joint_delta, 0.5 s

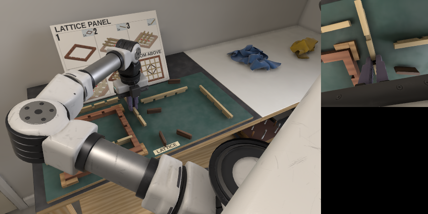R joints -34 104 93 104 77 84 -52, 710 -159 34, 0 0 -100, -29 -96 0, 8. Torso joints 582. Camera 233 204 567, 51 -55 -67, -72 -69 2

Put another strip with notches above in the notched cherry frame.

R485528469497467522479492
